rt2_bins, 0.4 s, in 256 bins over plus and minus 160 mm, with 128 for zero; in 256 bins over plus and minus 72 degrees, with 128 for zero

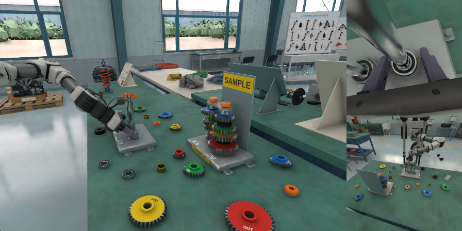R 688 -107 44, 68 -19 -71, -25 -97 1, 52. Base. Camera 382 -800 389, 56 75 -35, 79 -61 -3

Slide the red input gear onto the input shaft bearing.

0 137 125 174 128 128 128 133 128 128 128
